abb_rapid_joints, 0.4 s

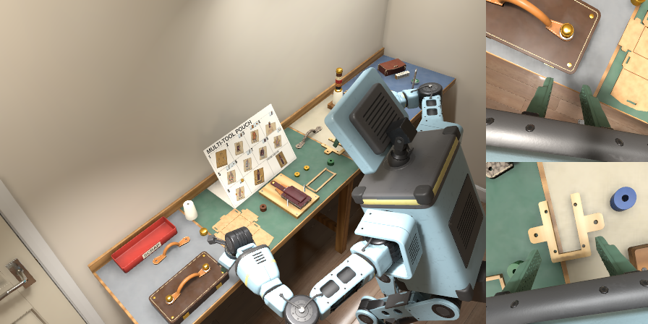R joints 112 79 -95 118 -112 69 56, 480 -419 865, 33 -6 -94, -22 -98 -1, 82. L joints 99 76 -67 104 -103 77 28, 531 453 931, 35 1 -94, 0 -100 0, 41. Torso joints 392. Base. Camera -91 1047 2213, 46 -57 -68, -83 -55 -11
T_ROB_R: MoveAbsJ [112.4,79.3,-95.3,117.9,-112.0,68.9,55.9], vmax, fine, tool0;
T_ROB_R: g_MoveTo 81.6;
T_ROB_L: MoveAbsJ [98.6,75.7,-66.8,104.4,-103.3,77.4,28.5], vmax, fine, tool0;
T_ROB_L: g_MoveTo 40.8;
Set_torso [392.4];
Set_base [0.0,0.0,0.0];

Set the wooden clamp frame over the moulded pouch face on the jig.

T_ROB_R: MoveAbsJ [110.4,78.6,-95.9,117.0,-113.8,66.6,57.3], vmax, fine, tool0;
T_ROB_R: g_MoveTo 83.1;
T_ROB_L: MoveAbsJ [98.6,75.6,-66.8,104.4,-103.3,77.4,28.5], vmax, fine, tool0;
